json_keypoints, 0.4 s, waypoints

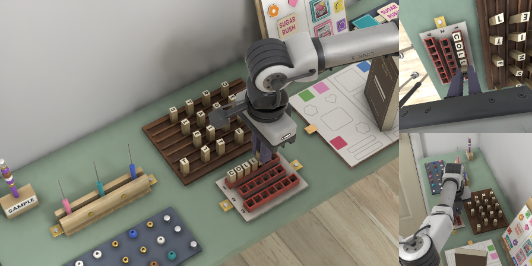R 703 35 806, 0 0 -100, 99 -16 0, 11. Camera 247 573 1769, 46 -40 -79, -67 -74 -2
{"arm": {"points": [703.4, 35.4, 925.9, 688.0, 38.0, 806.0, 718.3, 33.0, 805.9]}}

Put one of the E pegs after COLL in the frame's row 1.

{"arm": {"points": [703.2, 35.5, 910.4, 689.9, 37.8, 790.4, 716.2, 33.5, 790.4]}}
